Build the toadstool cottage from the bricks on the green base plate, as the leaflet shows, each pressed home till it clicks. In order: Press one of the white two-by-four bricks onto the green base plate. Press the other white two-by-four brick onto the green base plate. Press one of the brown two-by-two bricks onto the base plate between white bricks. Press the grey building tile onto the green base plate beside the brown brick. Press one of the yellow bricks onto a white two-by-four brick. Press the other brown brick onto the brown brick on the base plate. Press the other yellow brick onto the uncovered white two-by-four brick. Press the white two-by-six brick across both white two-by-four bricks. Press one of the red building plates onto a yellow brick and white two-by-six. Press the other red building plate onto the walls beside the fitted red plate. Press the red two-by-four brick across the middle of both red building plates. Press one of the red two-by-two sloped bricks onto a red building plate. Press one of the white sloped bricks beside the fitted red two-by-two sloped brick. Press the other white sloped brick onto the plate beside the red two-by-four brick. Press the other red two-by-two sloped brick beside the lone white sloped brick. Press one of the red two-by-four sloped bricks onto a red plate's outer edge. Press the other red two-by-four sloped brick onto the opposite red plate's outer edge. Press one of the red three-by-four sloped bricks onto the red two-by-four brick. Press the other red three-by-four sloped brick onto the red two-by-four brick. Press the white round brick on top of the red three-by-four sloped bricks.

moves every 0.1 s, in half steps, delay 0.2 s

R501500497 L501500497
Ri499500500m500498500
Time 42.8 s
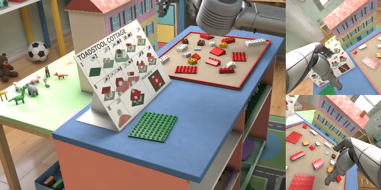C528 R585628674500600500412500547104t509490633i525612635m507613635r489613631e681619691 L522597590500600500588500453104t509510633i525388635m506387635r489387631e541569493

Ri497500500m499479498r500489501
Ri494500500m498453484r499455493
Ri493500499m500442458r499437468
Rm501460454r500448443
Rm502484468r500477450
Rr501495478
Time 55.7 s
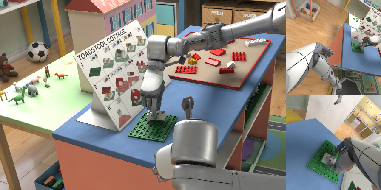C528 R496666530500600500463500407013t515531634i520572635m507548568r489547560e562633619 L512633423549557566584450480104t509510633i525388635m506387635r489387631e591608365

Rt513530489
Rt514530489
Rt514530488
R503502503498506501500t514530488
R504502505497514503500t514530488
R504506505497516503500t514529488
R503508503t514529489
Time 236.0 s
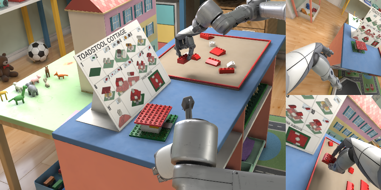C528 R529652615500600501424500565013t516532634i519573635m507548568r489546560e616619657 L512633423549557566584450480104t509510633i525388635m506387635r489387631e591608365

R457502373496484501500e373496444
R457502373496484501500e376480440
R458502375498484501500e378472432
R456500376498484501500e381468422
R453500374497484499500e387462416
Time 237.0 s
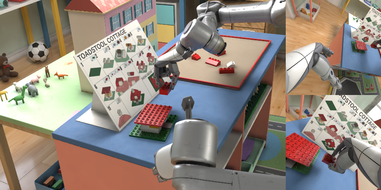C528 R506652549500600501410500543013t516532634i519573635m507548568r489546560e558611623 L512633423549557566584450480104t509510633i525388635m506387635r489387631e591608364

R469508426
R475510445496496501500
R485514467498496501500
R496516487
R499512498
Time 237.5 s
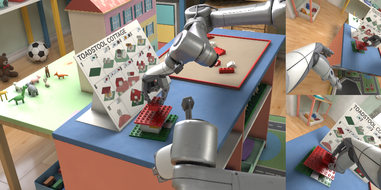C528 R495653526500600501407500536013t516532634i519573635m507548568r489546560e545609604 L512633423549557566584450480104t509510633i525388635m506387635r489387631e591608364

R501508502
hold
R503502501498500501500
hold
hold
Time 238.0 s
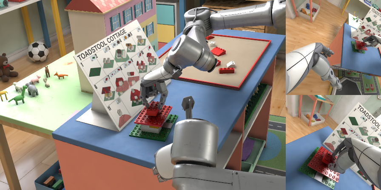C528 R494656524500600500406500535013t516532634i519573635m507548568r489546560e544611602 L512633423549557566584450480104t509510633i525388635m506387635r489387631e591608364

hold
hold
hold
R503498503
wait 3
R499502503503506501500t507529489
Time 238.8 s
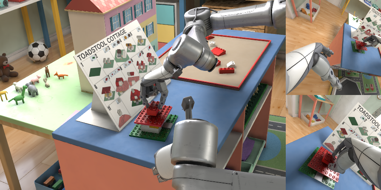C528 R495655524500600500406500535013t516532634i519573635m507548568r489546560e545611602 L512633423549557566584450480104t509510633i525388635m506387635r489387631e591608364

R499502503503510501500t507529489
R499504503503508501500t507529489
R501506504t507529489
R503506503t507529489
R503504503t507529489
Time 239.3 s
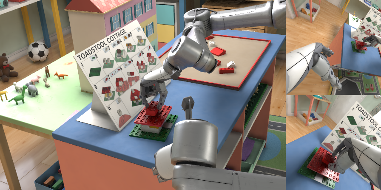C528 R494656524499600502408499539013t516532634i519573635m507548568r489546560e544611601 L512633423549557566584450480104t509510633i525388635m506387635r489387631e591608364

R503504501t508529489
R501504502t508529489
Rt508529489
Rt508529489
Rt508529489
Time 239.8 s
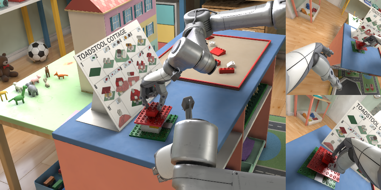C528 R494657524499600502408499539013t516532634i519573635m507548568r489546560e544612600 L512633423549557566584450480104t509510633i525388635m506387635r489387631e591608364

Rt508529489
Rt508529489
R503504501t508529489
R503508501t508529489
R503508501t508529489
R501508502t508529489
R501510502t508529489
R503512501t508529489
R503518501t508529489
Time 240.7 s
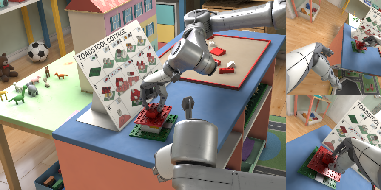C528 R494658524499600502408499539013t516532634i519573635m507548568r489546560e544612600 L512633423549557566584450480104t509510633i525388635m506387635r489387631e591608364

R503522501t509529489
R503526503t509529489
R501530504t509528490
R501530504t503529489
Rt503529489
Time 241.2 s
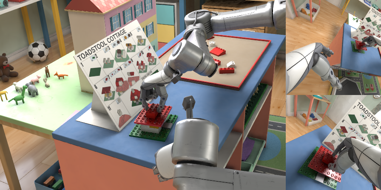C528 R494658524498600501408498539012t516532634i518573635m507548568r489546560e544613600 L512633423549557566584450480104t509510633i525388635m506387635r489387631e591608365

Rt503529489
Rt503529489
R503522503t502523493i502478493
R503516503t500508498i500492498
R503508501t500499500i500501500
R503504503
R503500503
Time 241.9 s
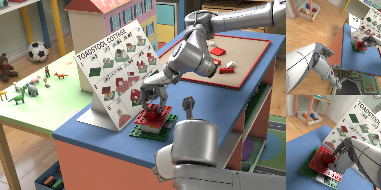C528 R494659524499600501408498539014t515531634i518574635m507548568r489546560e544614600 L512633423549557566584450480104t509510633i525388635m506387635r489387631e591608365

R503498503t500500499i501500500
Rt500498500i501502500
Rt499493500i500506500m500499504r500499503
Rt499492500i498506500m500499507r500498506
R503496501t499495500i498504500m500498508r500498508
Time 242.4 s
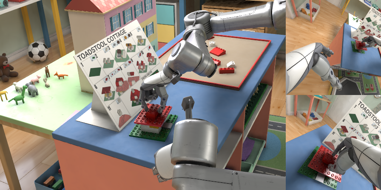C528 R494659524499600502408499539018t515528633i519576635m507548568r489546560e544613600 L512633423549557566584450480104t509510633i525388635m506387635r489387631e591608364

R503474501i498500500m500500507r500499506e492480490
R503452508t500498500i499500500m500500505r500499505e492466494
R498448537500498500500
R495462571500494500500
R500478608500476500500
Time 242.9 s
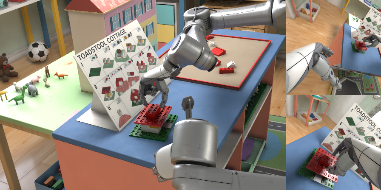C528 R494652525499600502408498539027t514521634i516581635m507547579r489543570e544610601 L512633423549557566584450480104t509510633i525388635m506387635r489387631e591608364

R514490628499456498500e581470633
R538496633499444498500m500500501e609464647
R562498627498442501500e626460637
R581502616498442501500e638452622
R593502608499444498500e647434602
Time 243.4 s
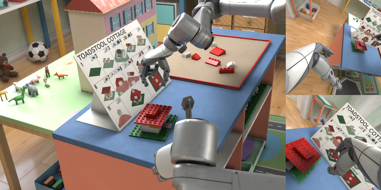C528 R498648553499600502400499508028t514520633i516581635m507547580r489543571e561602629 L512633423549557566584450480104t509510633i525388635m506387635r489387631e591608364

R602504601499444498500
R603502598499444498500
R602504601499442496500
R593504606499440496500
R568504602497446497500
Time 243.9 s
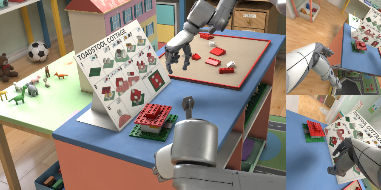C528 R522648580498600502409499459028t514520633i516581635m507547580r489543571e601583655 L512633423549557566584450480104t509510633i525388635m506387635r489387631e591608364

R543502595497450499500
R518504591499452498500
R490502596501448497500
R464504601499446496500
R435506600499446496500
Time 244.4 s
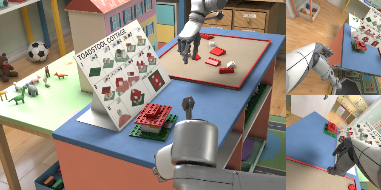C528 R534648605498600501437500422028t514520633i516581635m507547580r489543571e625564655 L512633423549557566584450480104t509510633i525388635m506387635r489387631e591608365

R412512595499452496500
R397518590501456497500
R393524583501462497500e356582468
R403530569501468497500e362574454
R419536553502474499500e374564445
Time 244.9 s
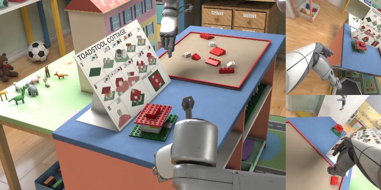C528 R514650629499600499476499403028t514520633i516581635m507547580r489543571e605577655 L512633423549557566584450480104t509510633i525388635m506387635r489387631e591608365

R444542536502480499500
R467540520502484499500
R484534510502490499500
R495526504
R501516502
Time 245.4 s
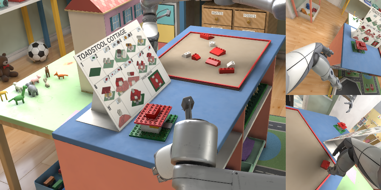C528 R498658640500600499495499400028t514520633i516581635m507547580r489543571e579592645 L512633423549557566584450480104t509510633i525388635m506387635r489387631e591608364

R502508499502500499500
R502504499
hold
hold
R504518501
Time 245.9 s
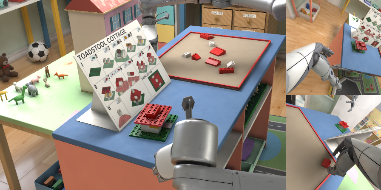C528 R498661640500600500496500400028t514520633i516581635m507547580r489543571e576594643 L512633423549557566584450480104t509510633i525388635m506387635r489387631e591608364

R504532501501498502500t500500501i500499500
R504538501t501504501i500496500
R503534501
R503526501t501505500i500495500
R501516502t501505500i500496500
R503508501t501505500i500496500
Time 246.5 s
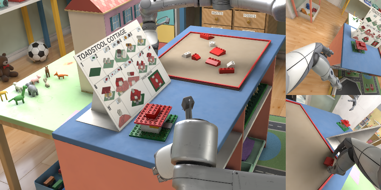C528 R498667640500600500497500400023t514523634i516578635m507547580r489543571e576597643 L512633423549557566584450480104t509510633i525388635m506387635r489387631e591608364

R503506501t501504500i500496500
Rt501505500i500495500
R503504501t500505499i500496499
R503504501t501516495i502484495m500500497r500501498
Rt503527491i504474491r500500497
Rt503530489i505471489m500500496r500500497
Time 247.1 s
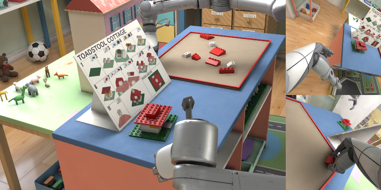C528 R498669640500600500497500400015t515529635i516574636m507547580r489543571e576599643 L512633423549557566584450480104t509510633i525388635m506387635r489387631e591608364

Rt503530489i504471489m500500497r500500497
Rt503530489m500500497r500500497
Rt503529489m500500497r500500497
R503504501t503530489m500500497r500501497
Rt503530489m500500497r500501497
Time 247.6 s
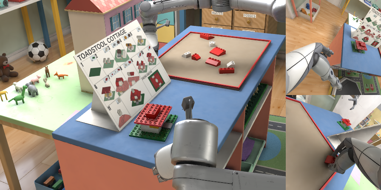C528 R498670640500600500497500400013t515531634i516572635m507547575r489544566e576599643 L512633423549557566584450480104t509510633i525388635m506387635r489387631e591608364

Rt503530489m500500497r500501497
Rt503530489m500500497
Rt503530489m500501497r500501498
Rt503530489
R503494501t502530489m500501499r500502499
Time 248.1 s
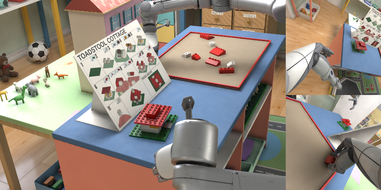C528 R498670640500600501497500400013t515531634i516572635m507547570r489545562e576599643 L512633423549557566584450480104t509510633i525388635m506387635r489387631e591608364

R503476501t502530489m500501499
R513454496t502530489
R531438485498502501500t502530489e534454525
R556434471498504501500t502530489
R584440455498506501500t502530489i505471489
